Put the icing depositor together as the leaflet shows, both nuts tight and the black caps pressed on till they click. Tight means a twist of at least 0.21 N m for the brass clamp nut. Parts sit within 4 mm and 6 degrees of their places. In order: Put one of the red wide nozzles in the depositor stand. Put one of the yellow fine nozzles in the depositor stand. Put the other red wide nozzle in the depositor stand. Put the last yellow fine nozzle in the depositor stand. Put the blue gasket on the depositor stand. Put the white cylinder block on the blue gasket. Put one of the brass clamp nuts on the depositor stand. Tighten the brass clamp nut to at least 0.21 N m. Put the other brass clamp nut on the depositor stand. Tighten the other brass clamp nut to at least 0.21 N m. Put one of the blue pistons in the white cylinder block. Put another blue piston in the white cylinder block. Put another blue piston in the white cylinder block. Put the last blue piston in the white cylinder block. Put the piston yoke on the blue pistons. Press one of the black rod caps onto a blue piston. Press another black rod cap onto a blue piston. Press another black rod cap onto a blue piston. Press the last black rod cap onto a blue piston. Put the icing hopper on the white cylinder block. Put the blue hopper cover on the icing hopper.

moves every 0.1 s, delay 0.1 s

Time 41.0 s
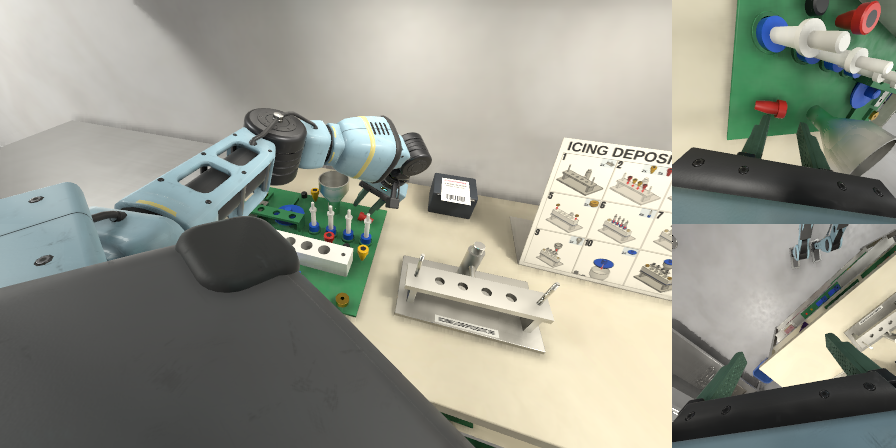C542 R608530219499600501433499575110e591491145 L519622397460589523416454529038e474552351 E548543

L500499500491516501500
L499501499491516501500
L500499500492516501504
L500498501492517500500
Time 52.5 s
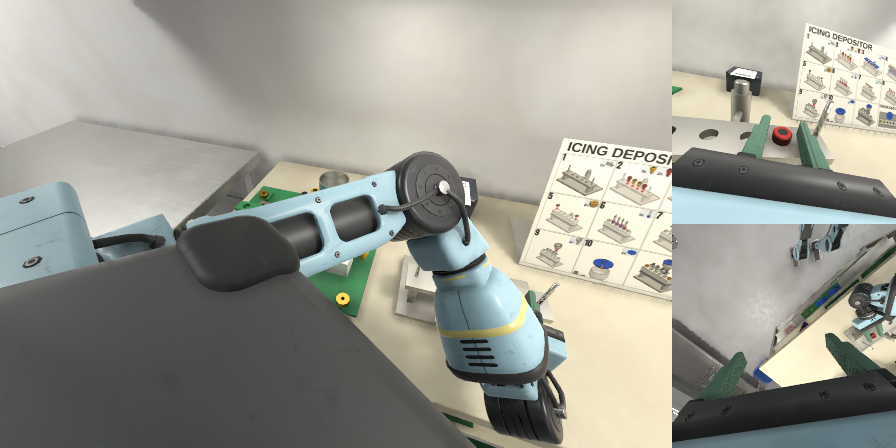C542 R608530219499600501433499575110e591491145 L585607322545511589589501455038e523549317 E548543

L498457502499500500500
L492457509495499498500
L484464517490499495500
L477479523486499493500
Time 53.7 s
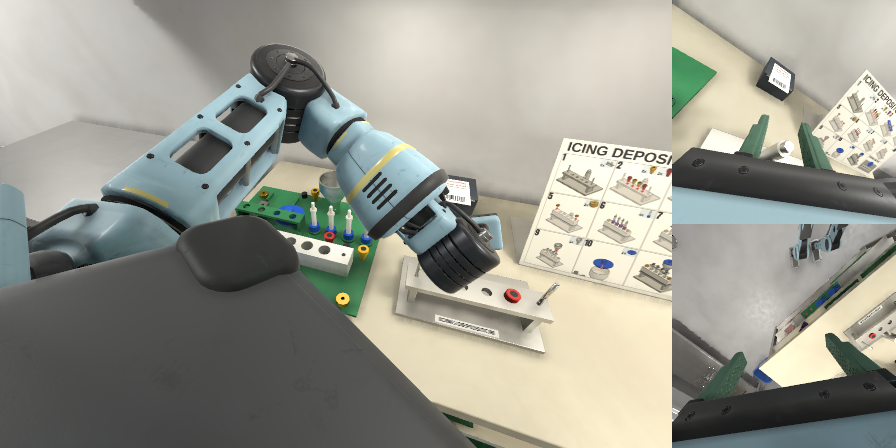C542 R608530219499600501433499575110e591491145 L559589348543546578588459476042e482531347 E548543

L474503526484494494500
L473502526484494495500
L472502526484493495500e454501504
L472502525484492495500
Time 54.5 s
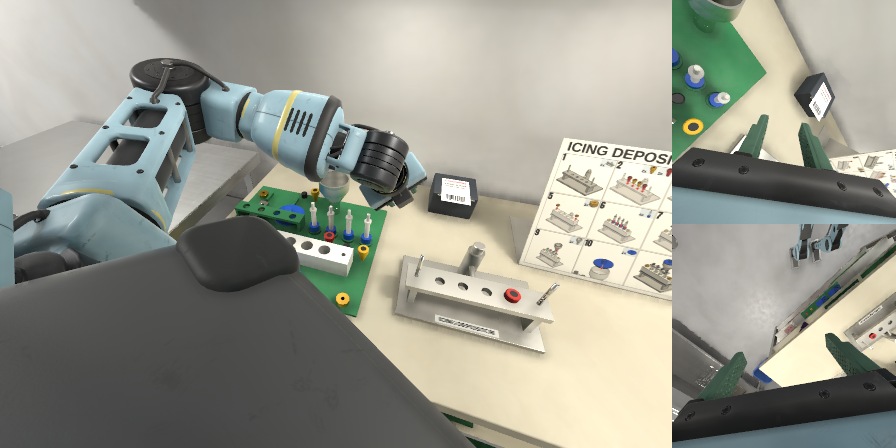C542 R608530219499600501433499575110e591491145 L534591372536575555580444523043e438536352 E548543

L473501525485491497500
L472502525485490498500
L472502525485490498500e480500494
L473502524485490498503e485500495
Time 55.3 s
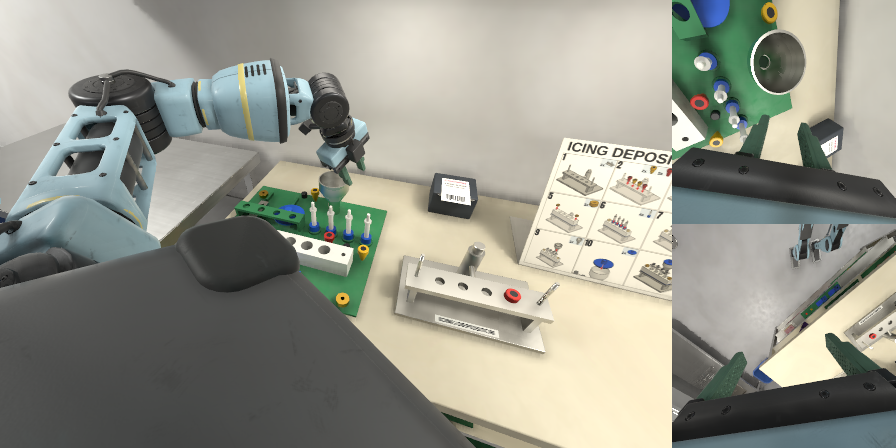C542 R608530218499600501433499575110e591491145 L509592394528592527562461568041e423539348 E548543

L473502524486489501500
L473501524487488501500
L472501525486488502500
L473501525487488503500e516494505
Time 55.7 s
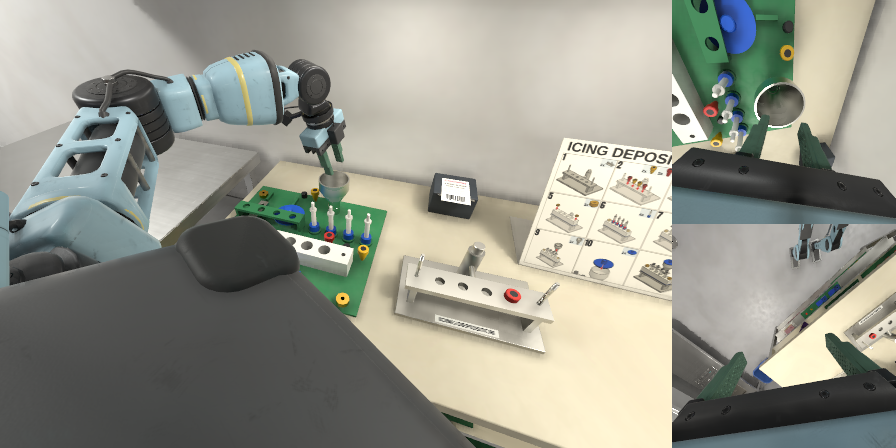C542 R608530218499600501433499575110e591491145 L498592404523596513550477583041e424539348 E548543

L474505524487488504500
L475516522488489504500
L478531519490490503500
L486538513495494502500
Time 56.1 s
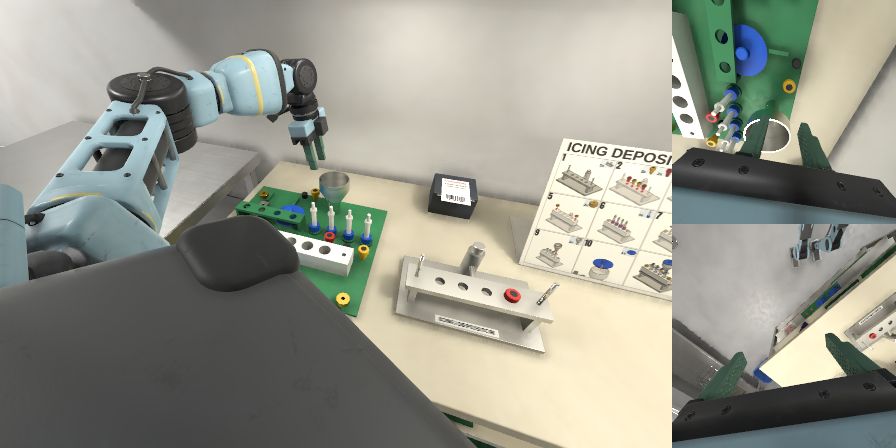C542 R608530219499600501433499575110e591491145 L487598414517598497536496593041e433539351 E548543

L493540506498497501500
L498533502
L499523501
L500511500
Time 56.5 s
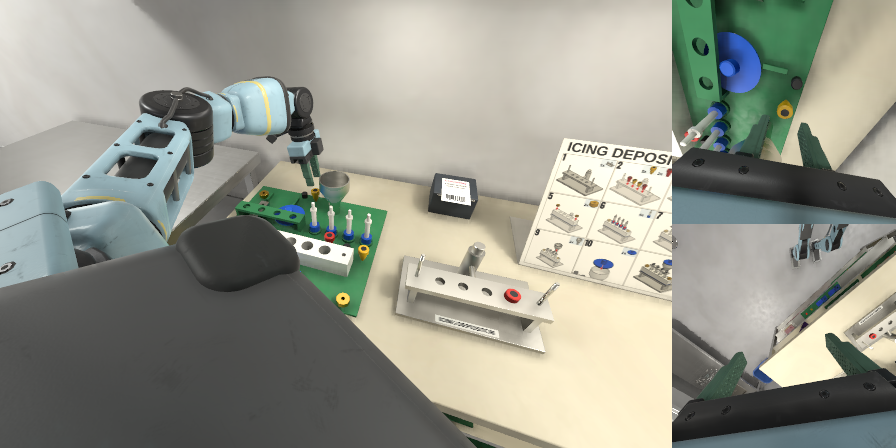C542 R608530219499600501433499575110e591491145 L484613417516598494532501595041e438546353 E548543

L500503500
hold
hold
L502508499
L503516499
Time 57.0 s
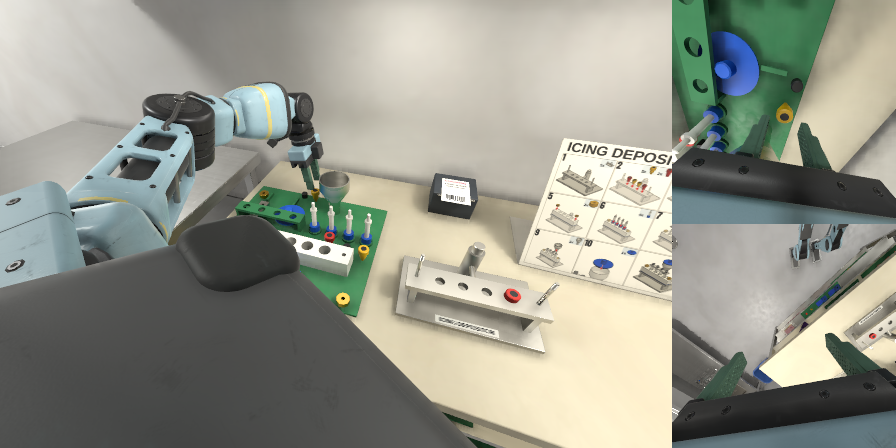C542 R608530219499600501433499575110e591491145 L484616417517598495531500595041e438547353 E548543

L503518499
L503515500
L501509500
hold
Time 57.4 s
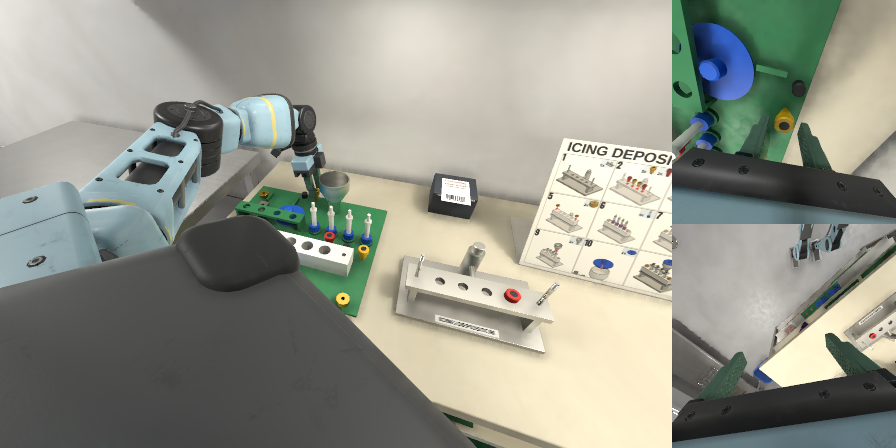C542 R608530219499600501433499575110e591491145 L486623416516598494532500595041e440550353 E548543

hold
L500500500500500501473
hold
hold
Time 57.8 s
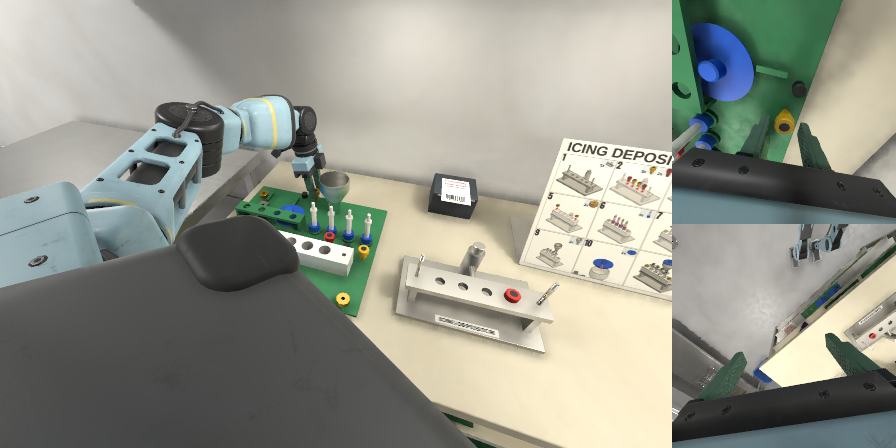C542 R608530219499600501433499575110e591491145 L486623416516599494532500595033e441550353 E548543

hold
hold
hold
L500488500e498491500
L500475499
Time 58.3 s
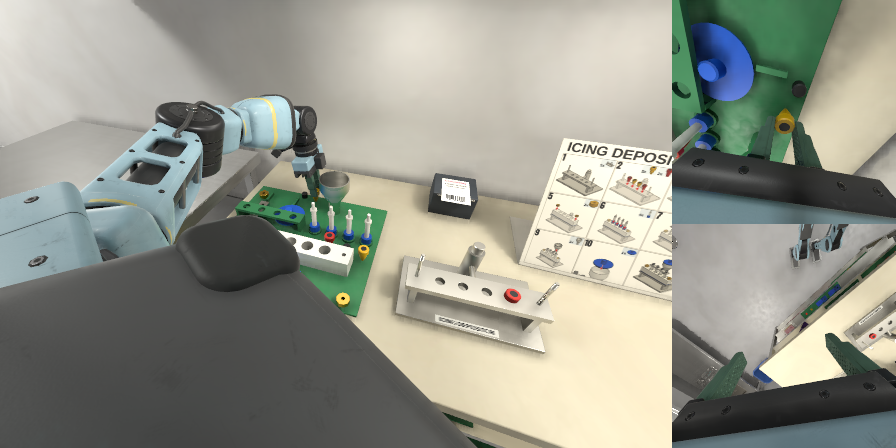C542 R608530219499600501433499575110e591491145 L486622416516599494532500595025e441550353 E548543

L500462499
L500454500
L502449499
L505449495e496480497
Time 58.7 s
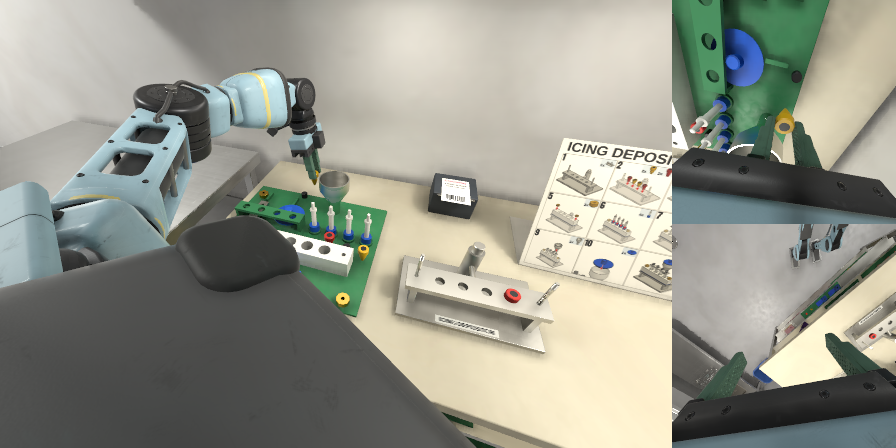C542 R608530219499600501433499575110e591491145 L486604416516599495531500595025e438543353 E548543

L513455486500498500500e494480497
L522463477500496500500
L530476469500495500500
L535488464499494500500
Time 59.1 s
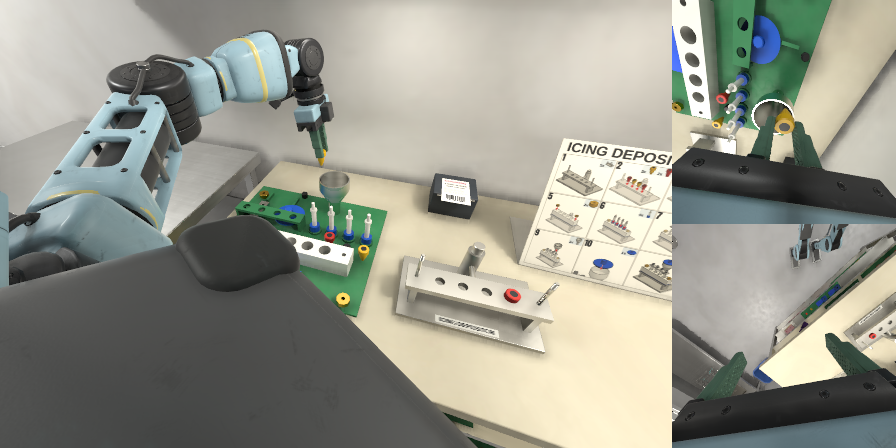C542 R608530219499600501433499575110e591491145 L495585407516599496526499596025e434535351 E548543

L537495462499493500500e501495500
L538501462500494500500e504494500
L538505461500494500500e508495501
L537506462499493500500e513496502
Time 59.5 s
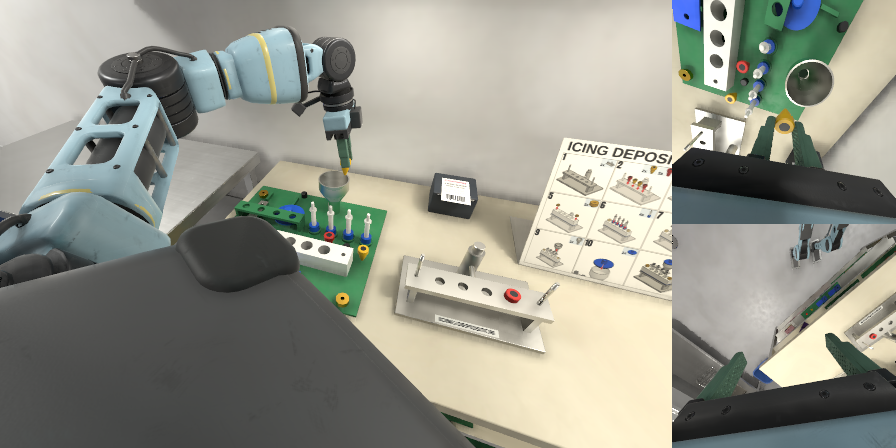C542 R608530218499600500433499575110e591491145 L509584391516599498518499598025e434533351 E548543

L536507462499493500500e515496502
L538508462500494500500e519495502
L537508463500494500500e523495502
L537508462500494500500e525494501
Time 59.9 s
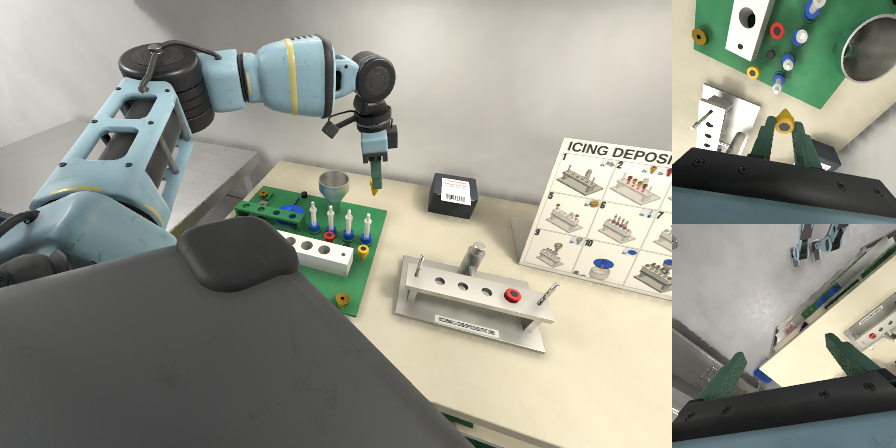C542 R608530218499600501433499575110e591491145 L528588372515599499506500600025e444530352 E548543

L537508462500494499500
L536509462499494500500
L537508462499494500500
L537508462500493500500e537494496
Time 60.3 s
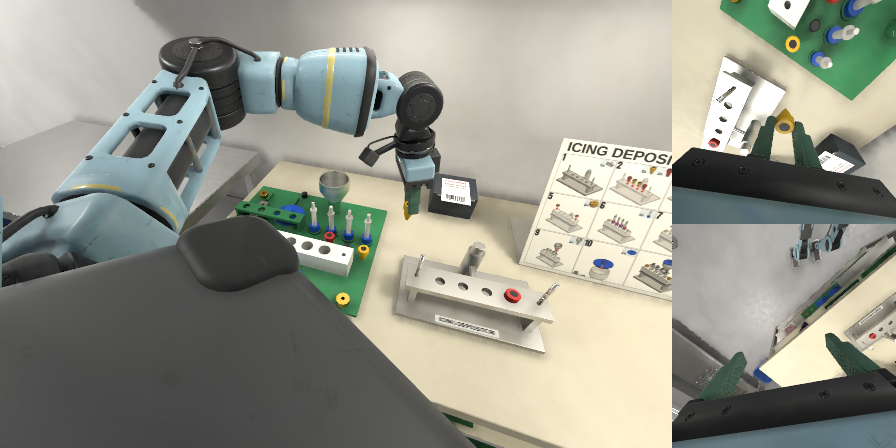C542 R608530219499600500433499575110e591491145 L542592358515599500498500600025e455529352 E548543

L537508462500493500500e539492493
L536508463500494499500
L536509463500494499500
L536512463500494500500
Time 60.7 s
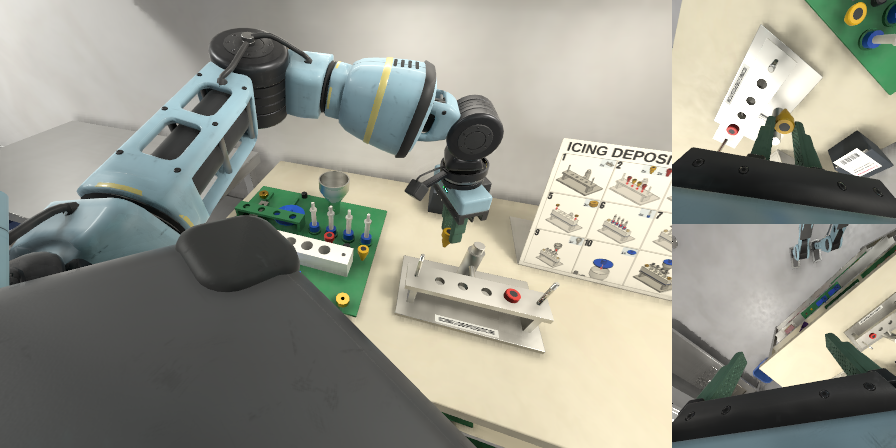C542 R608530219499600501433499575110e591491145 L559596341516599502488500599025e472527350 E548543

L534512466500494500500e540500485
L530513469500495499500
L521513478500496499500
L512512487
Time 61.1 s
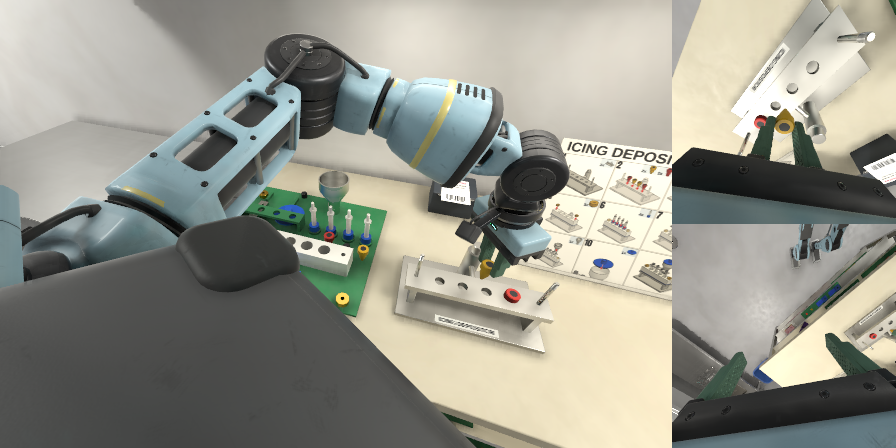C542 R608530219499600501433499575110e590491145 L572601326515599504480500598025e489528344 E548543

L505507495
hold
L500500500
hold
L500501500
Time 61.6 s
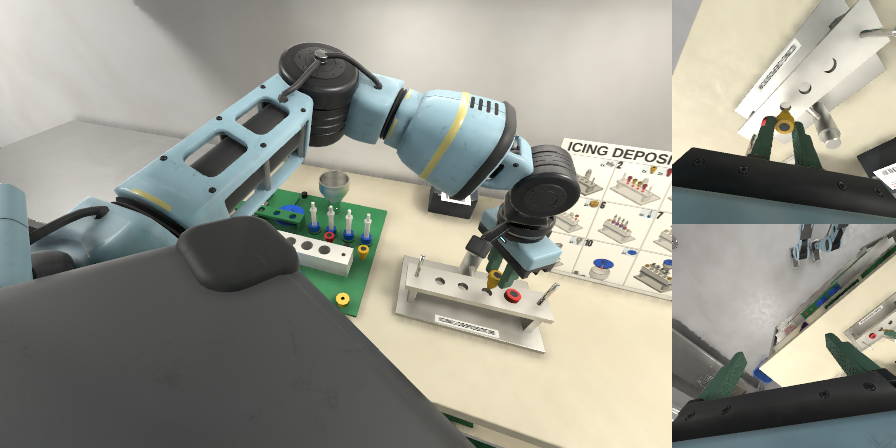C542 R608530219499600501433499575110e591491145 L575604324516599504479500598025e494530342 E548543

L500504500
L500508500
L501509500
L501508500
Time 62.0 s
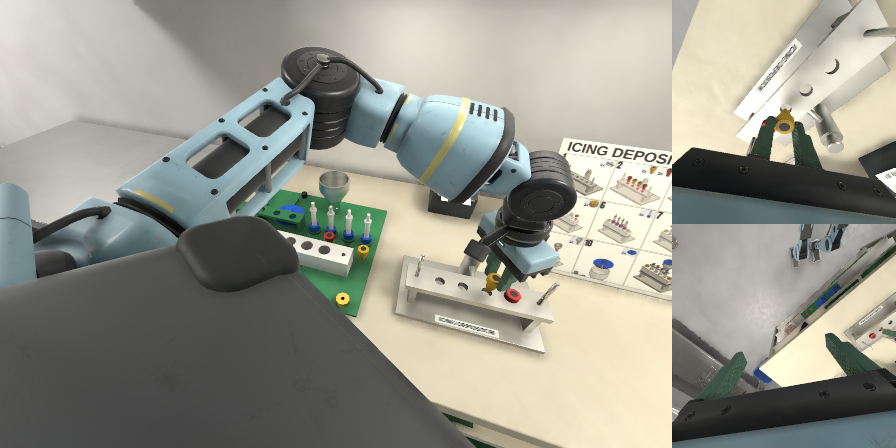C542 R608530219499600501433499575110e591491145 L575607324516599504479500598025e494531342 E548543

L500509500
L499512500
L500515501e503504499
L500515500
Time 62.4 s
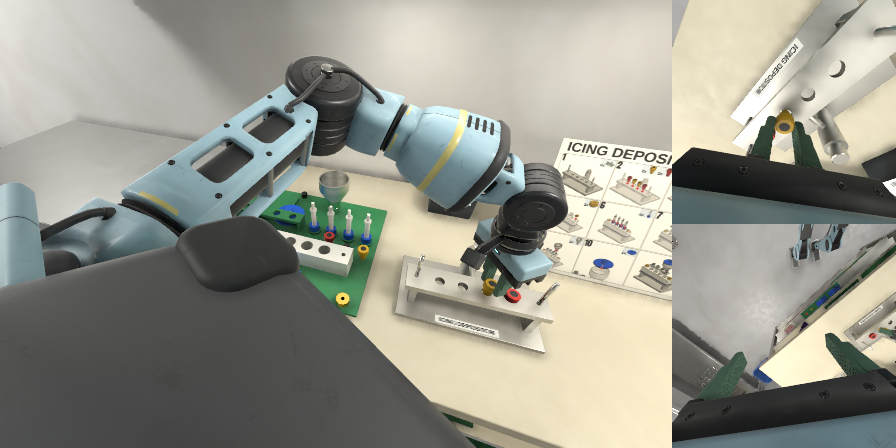C542 R608530219499600501433499575110e591491145 L575611324516599504479500598025e495533342 E548543

L500510500
hold
hold
hold
L500501500500499500515
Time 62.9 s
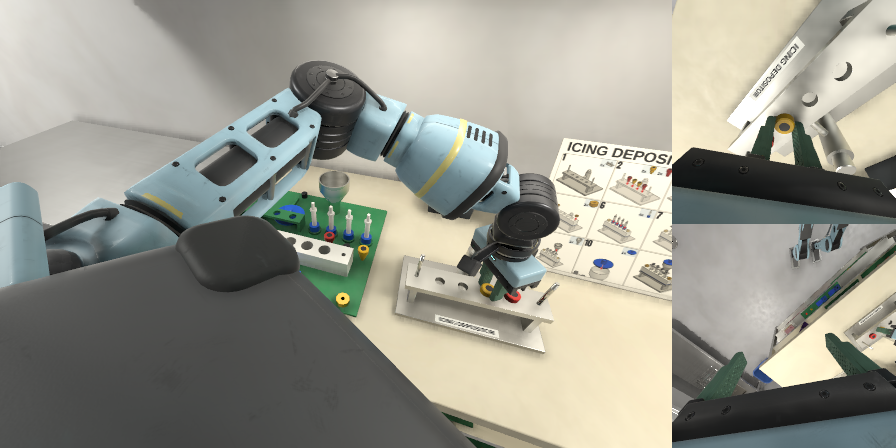C542 R608530219499600501433499575110e591491145 L575614324516599504479500598025e495534342 E548543

L500501500500499500513
hold
hold
hold
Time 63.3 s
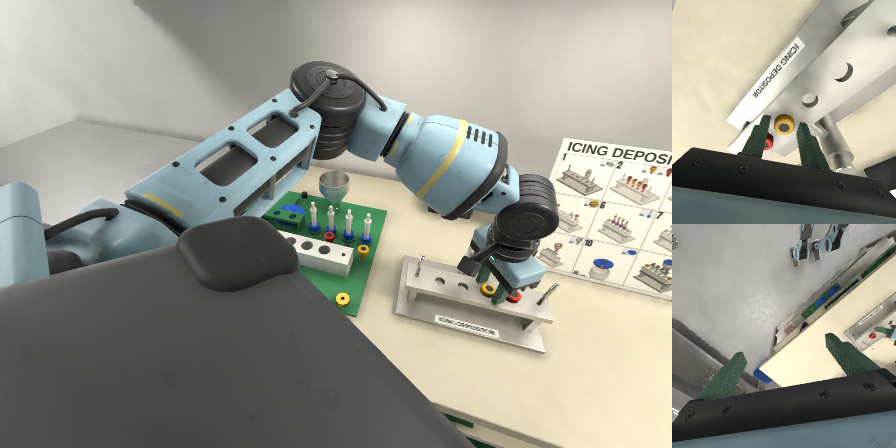C542 R608530219499600501433499575110e591491145 L575615324516599504478500597038e495535342 E548543

hold
L500488500
L499475500
L494465503500499500500
L486462508500497501500
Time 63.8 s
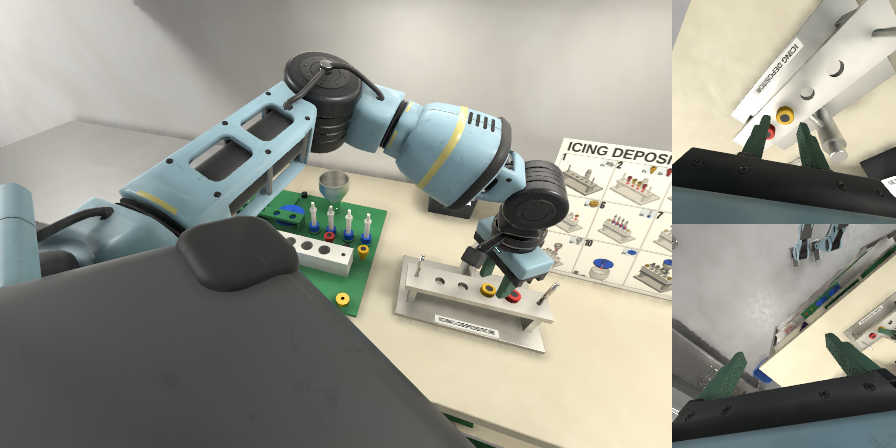C542 R608530219499600501433499575110e591491145 L574607324516599504478500597038e494532342 E548543

L472470516499493502500e472481509
L460482523498490502500e462486513
L454490526497488502500e455493515
L453494526497488503505e455498513
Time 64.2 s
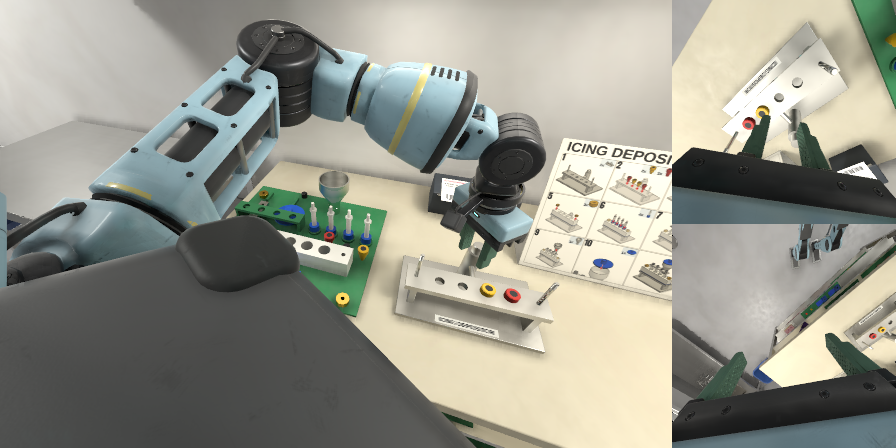C542 R608530219499600501433499575110e591491145 L558595333513599503464501593038e477524347 E548543

L453496526498488503500e457500510
L454497526498488503497e454501508
L453499527498488503500e455505506
L453499527498487503500e454504503
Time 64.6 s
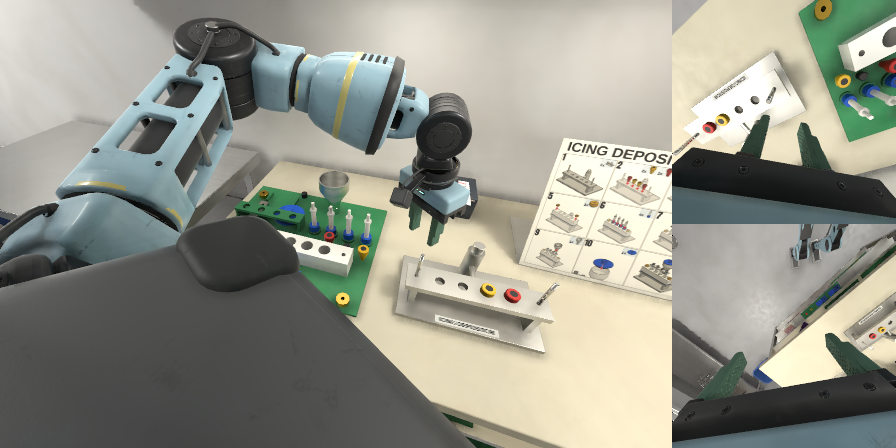C542 R608530219499600501433499575110e591491145 L540594344509600502449503586040e461524351 E548543

L453501526498488503500
L453503526499488503500
L454506526499488503500
L455510526499488503504e463511495
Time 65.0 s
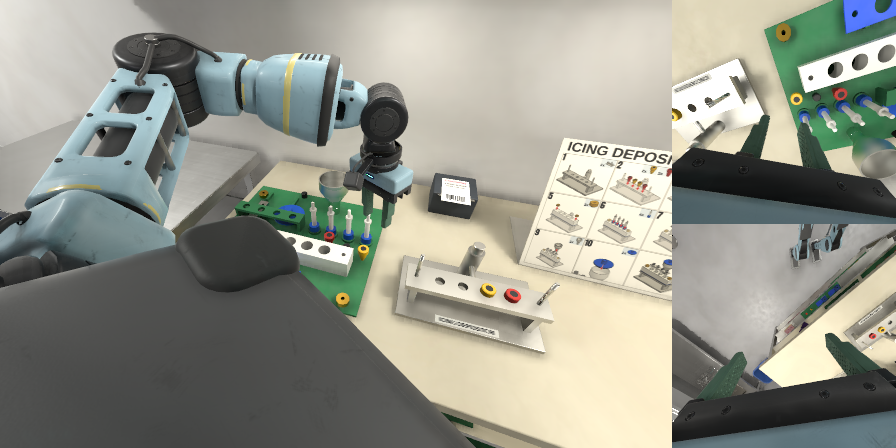C542 R608530218499600501433499575110e591491145 L516595357505600501432502573040e437530351 E548543

L457517525499489503500
L460523523499489503500
L469531518500491503500
L479535513500494502500e487520498
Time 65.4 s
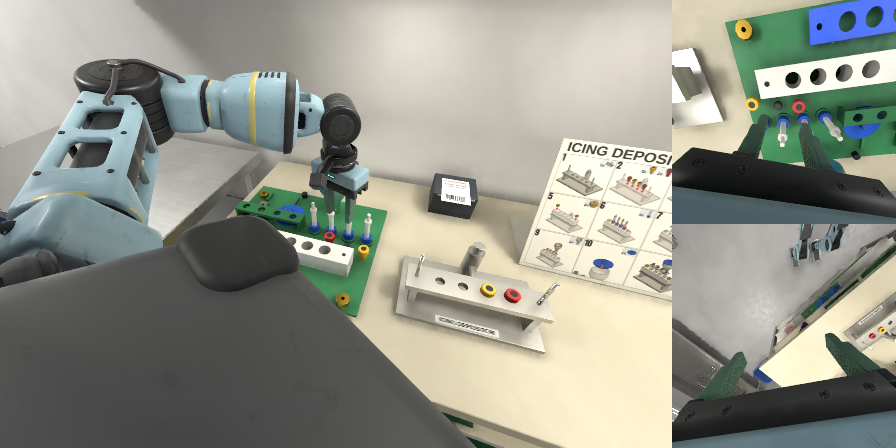C542 R608530219499600501433499575110e591491145 L500603366501600500422501562044e426535349 E548543

L489530507e495515500
L495523503500499501503e501506501
L500511501
L500504499500500500495
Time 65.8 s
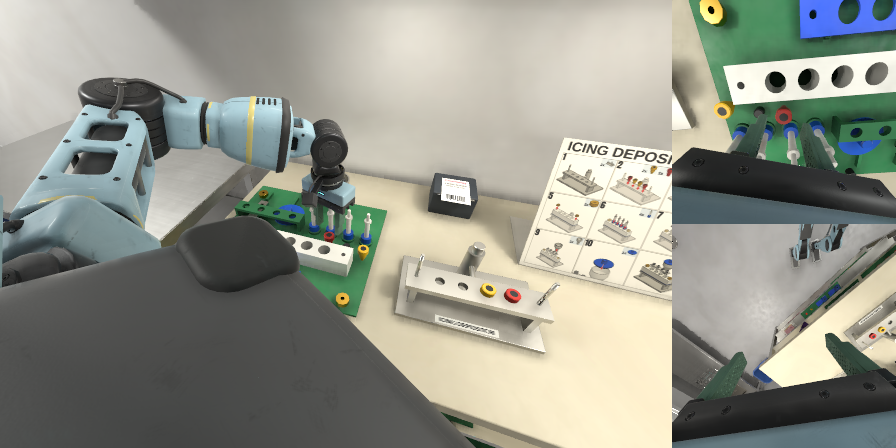C542 R608530218499600501433499575110e591491145 L496615369499600500419499559047e424540348 E548543

hold
hold
hold
hold
L500508500
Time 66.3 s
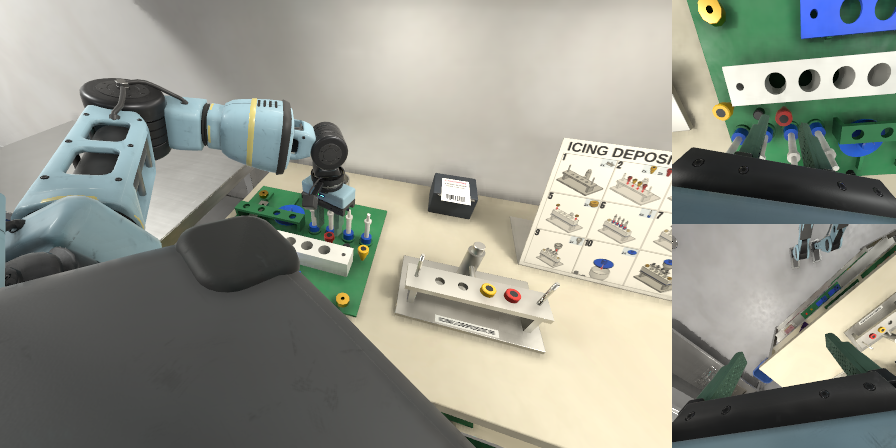C542 R608530218499600501433499575110e591491145 L496615368499600500419500559042e424540348 E548543

L500516500
L500517501
L500514501
L500508500
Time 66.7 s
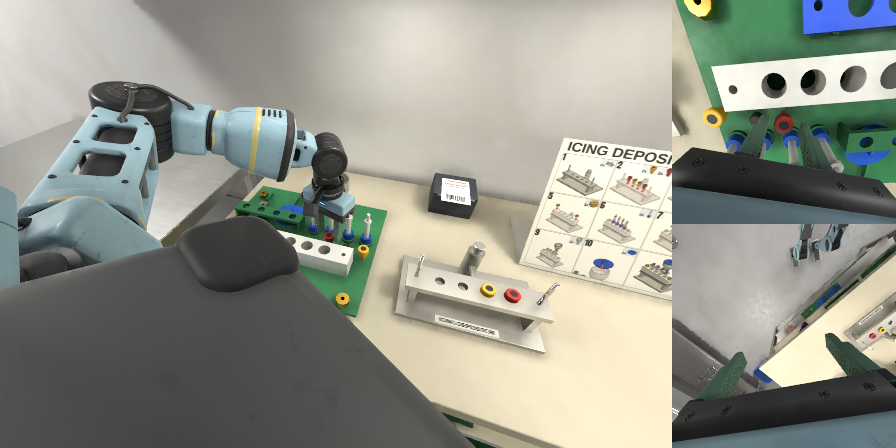C542 R608530218499600501433499575110e591491145 L496621369499600500419500559042e425542349 E548543

hold
hold
L500500500501500500472
hold
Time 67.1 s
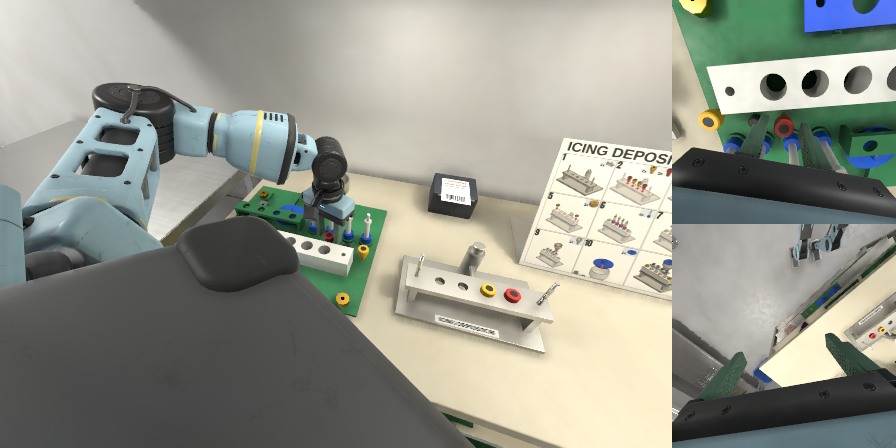C542 R608530218499600501433499575110e591491145 L496623368499600500419499559040e425542349 E548543

L500500500500500500500
hold
hold
hold
L500490499
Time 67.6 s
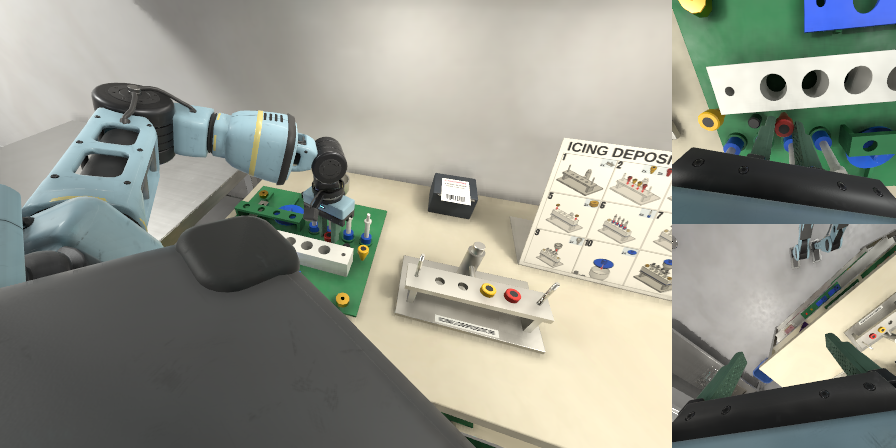C542 R608530218499600501433499575110e591491145 L496623368499600500419499559025e425542349 E548543

L501479497
L504470492
L509466486
L521469483
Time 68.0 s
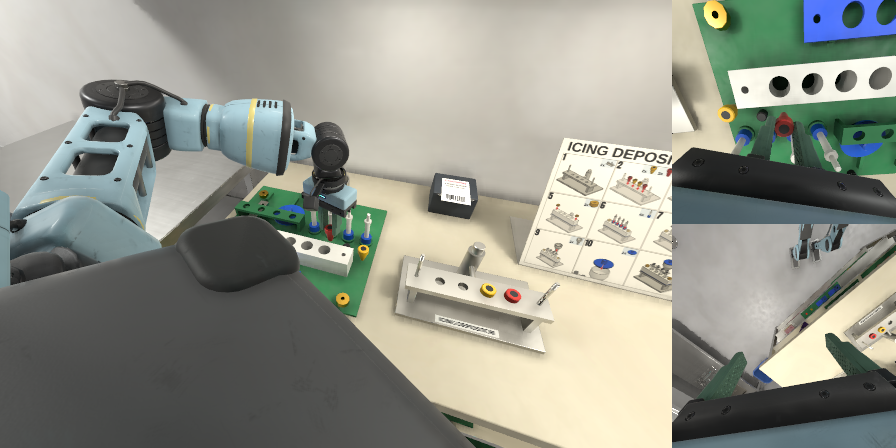C542 R608530218499600501433499575110e591491145 L498610365500600501419499559025e424540348 E548543

L533478481
L541485480
L544488481e540484507
L544491481
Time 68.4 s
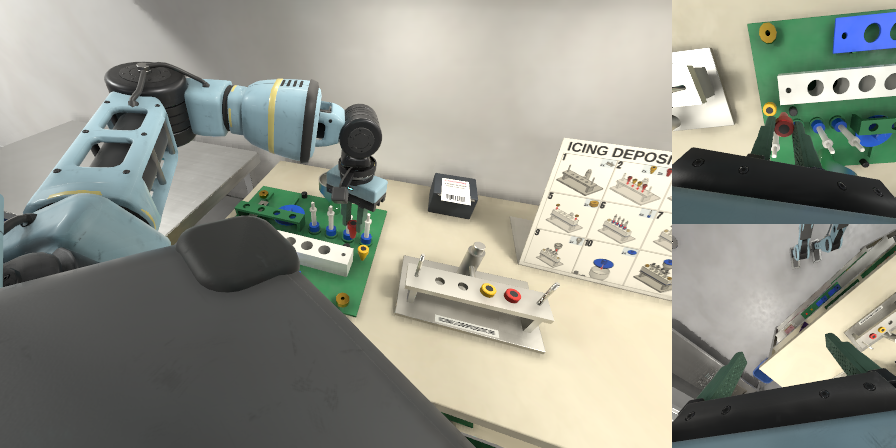C542 R608530219499600500433499575110e591491145 L515603357499600500419499559025e439534352 E548543

L544491481500501499500
L543492482
L544491482
L544491481e544490495
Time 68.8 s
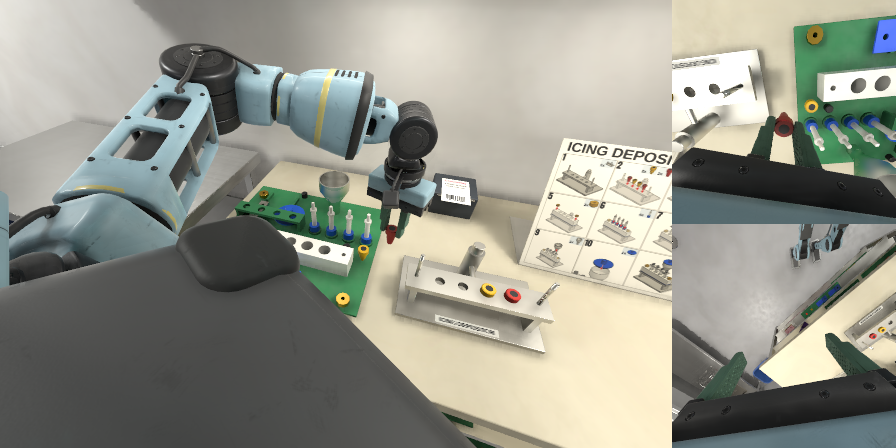C542 R608530219499600500433499575110e591491145 L534599348499600500420499560025e458530352 E548543

L544492481
L543493479
L538498476
L522510475
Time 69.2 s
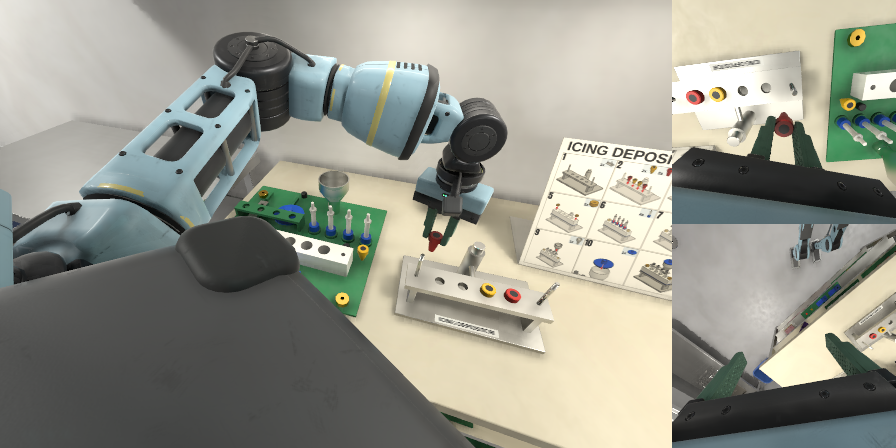C542 R608530218499600501433499575110e590491145 L551596340499600500420499560025e473528350 E548543

L507518475e513503496
L496519481
L493514488
L495509495
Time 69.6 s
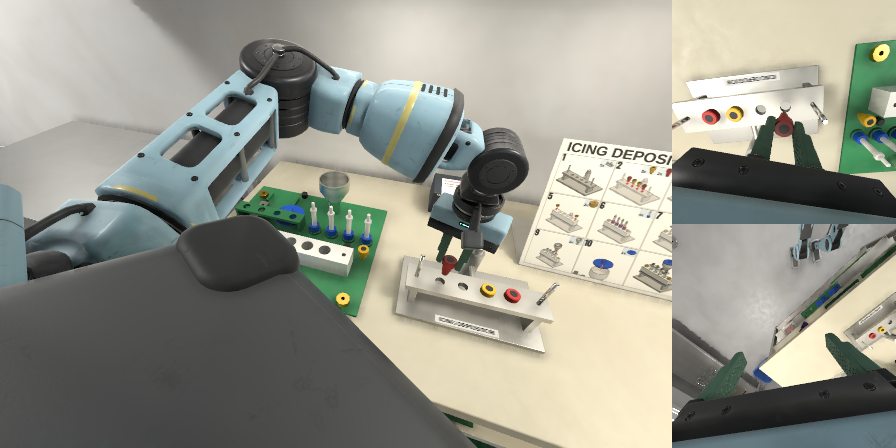C542 R608530219499600501433499575110e591491145 L554603331500600501420499560025e481529348 E548543

hold
hold
L499504500
L499508500
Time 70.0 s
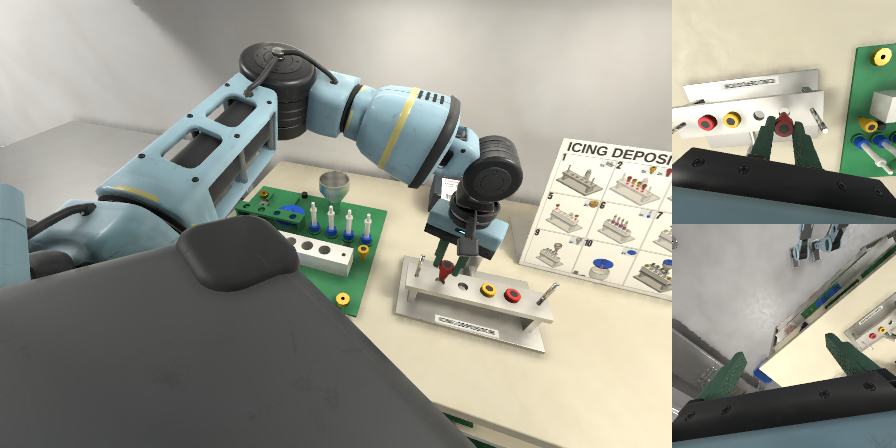C542 R608530219499600501433499575110e591491145 L553605330500600500420500560025e480531348 E548543

L500508501
L501507501
L500509500
L500512500
